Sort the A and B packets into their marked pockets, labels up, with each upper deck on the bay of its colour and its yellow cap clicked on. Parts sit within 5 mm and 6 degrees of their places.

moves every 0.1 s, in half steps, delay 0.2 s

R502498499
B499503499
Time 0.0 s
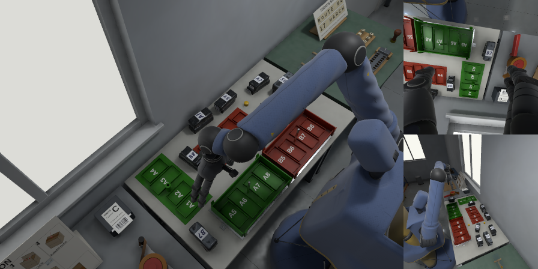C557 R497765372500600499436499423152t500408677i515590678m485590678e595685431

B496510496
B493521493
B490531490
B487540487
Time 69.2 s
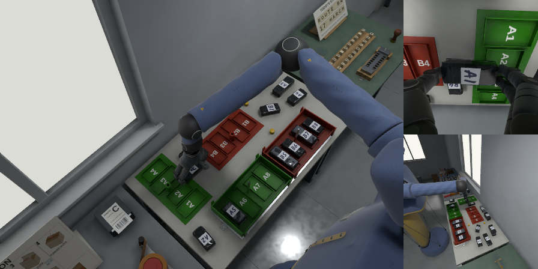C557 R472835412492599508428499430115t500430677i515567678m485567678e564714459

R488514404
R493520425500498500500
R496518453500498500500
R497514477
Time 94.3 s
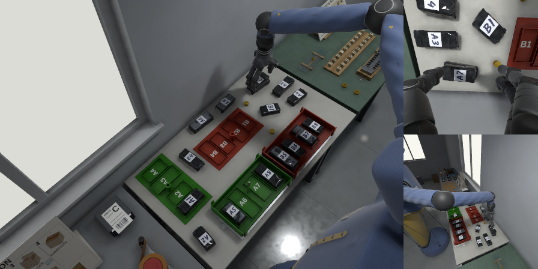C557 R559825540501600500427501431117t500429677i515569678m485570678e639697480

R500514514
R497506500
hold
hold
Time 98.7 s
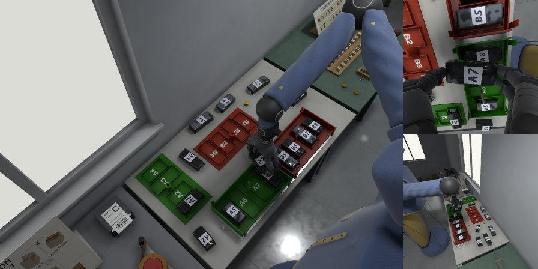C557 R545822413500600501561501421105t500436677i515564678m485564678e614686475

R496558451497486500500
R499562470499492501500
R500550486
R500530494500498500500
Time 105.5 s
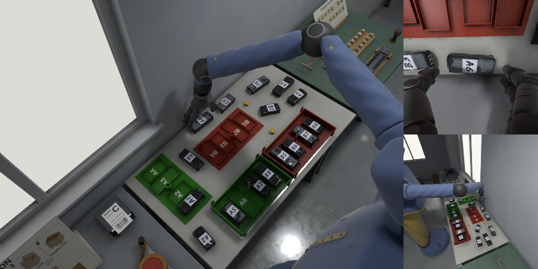C557 R483837491491599509425499434138t500419677i515579678m485580678e590709472

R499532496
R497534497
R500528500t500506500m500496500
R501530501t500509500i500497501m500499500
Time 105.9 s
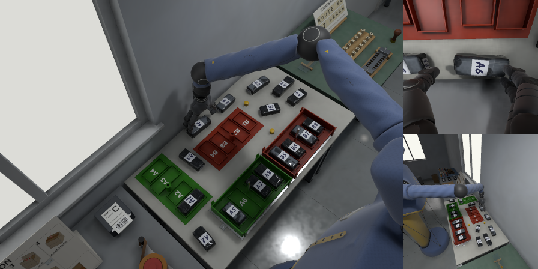C557 R483842490493599507425500434140t500419677i515582677m485580678e588712471

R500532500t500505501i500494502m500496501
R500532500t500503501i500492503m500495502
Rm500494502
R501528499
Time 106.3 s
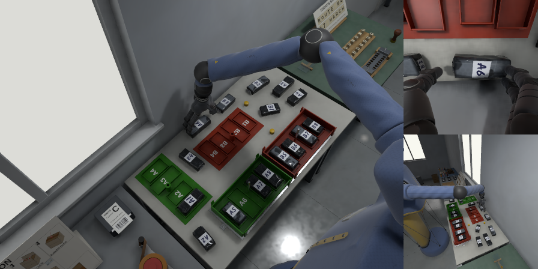C557 R483844490489599504426494433135t500426677i515584675m485582677e590716472

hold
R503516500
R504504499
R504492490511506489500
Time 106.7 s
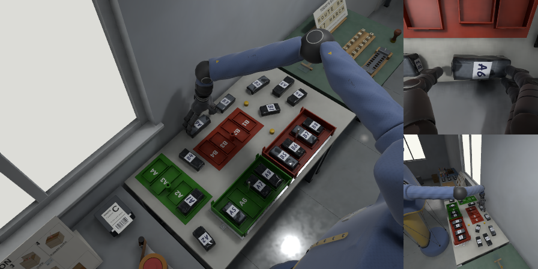C557 R482844490488599502426493433133t500427678i515583676m485581678e591716472

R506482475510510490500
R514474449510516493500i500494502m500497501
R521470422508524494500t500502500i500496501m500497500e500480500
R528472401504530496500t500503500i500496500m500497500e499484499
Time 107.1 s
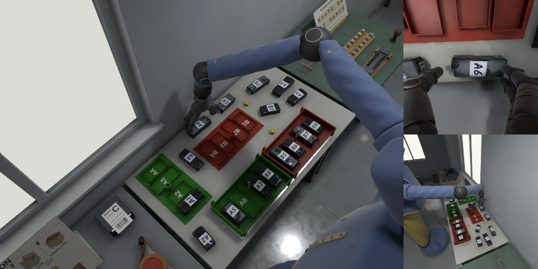C557 R484841485492599506422497438127t500427678i515576679m485577679e591714472

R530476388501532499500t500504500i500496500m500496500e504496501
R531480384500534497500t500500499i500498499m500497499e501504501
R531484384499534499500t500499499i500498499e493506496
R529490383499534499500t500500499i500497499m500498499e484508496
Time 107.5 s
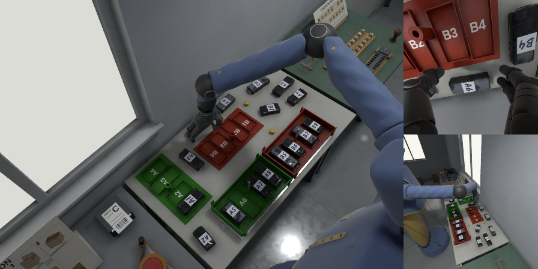C557 R489837466494599510410499456120t500430678i515572679m485573679e593711473

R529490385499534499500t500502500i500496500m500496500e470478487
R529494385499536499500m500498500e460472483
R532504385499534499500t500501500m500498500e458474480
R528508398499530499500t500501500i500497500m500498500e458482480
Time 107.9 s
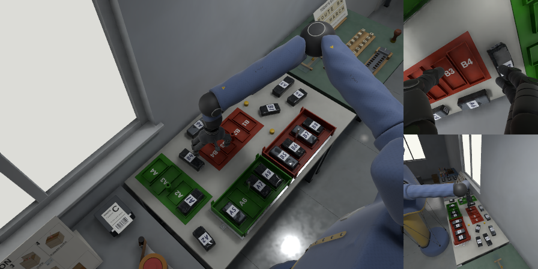C557 R497835438497599511401499484115t500431677i515568678m485569678e588707471

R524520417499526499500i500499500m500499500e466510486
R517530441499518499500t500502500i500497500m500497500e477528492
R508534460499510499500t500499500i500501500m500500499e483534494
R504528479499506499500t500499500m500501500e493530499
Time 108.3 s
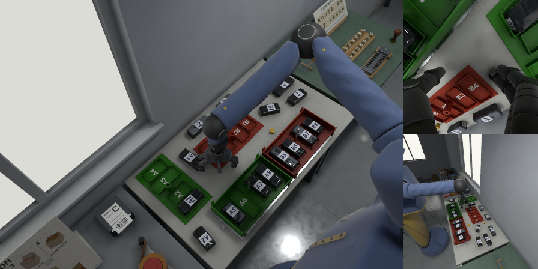C557 R502839420499599512400499504113t500432677i515566678m485567678e579707467

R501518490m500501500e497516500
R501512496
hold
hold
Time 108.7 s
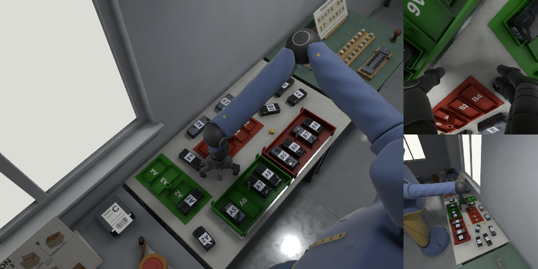C557 R503844417500599511400500507114t500431677i515567678m485568678e578711466

hold
hold
R500488497t500492500i500509500m500508500
R499478499t500490500i500512500m500512500
R496474510500494500500t500490500
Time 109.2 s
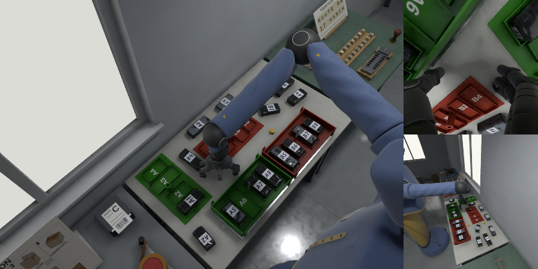C557 R503844417500599511400500506115t500431677i515567678m485568678e578711466

R490476527500488500500t500493500
R480476554500480500500
R473478578500474500500t500499500e530478513
R468480592499468499500i500501500e528476511
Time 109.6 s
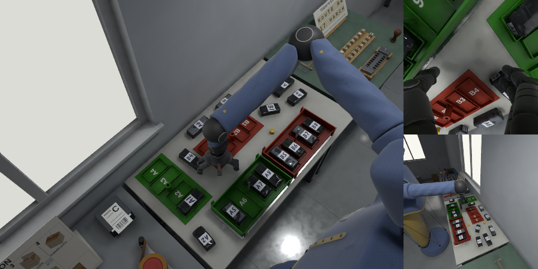C557 R500839424499599511400500497138t500418677i515579678m485579678e581707468

R462480601500464500500e527478510
R461482605500462500500e523484508
R462482606500460500500e513486504
R463484605500460500500e507486501
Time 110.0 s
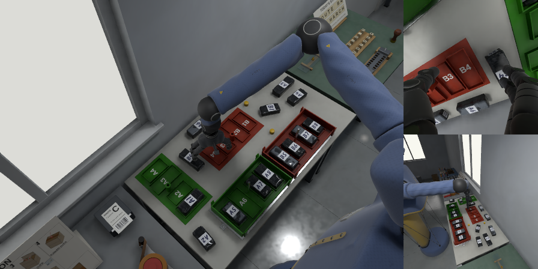C557 R493835446497600509404500471139t500418677i515580678m485579678e586702469

R463486605500462500500e497490497
R462490603501464501500e489496494
R463496599501464501500e480500492
R472504579501470501500
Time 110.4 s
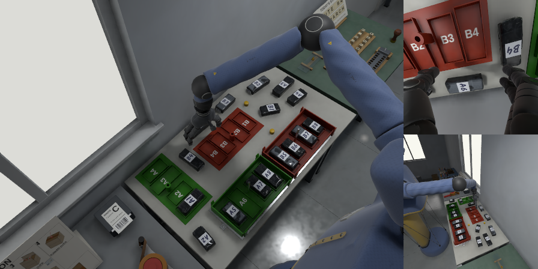C557 R484833470495600507417500444139t500418677i515580678m485579678e585698469

R479510558501478501500
R489514531501488501500
R496512510
R499506499503498500500
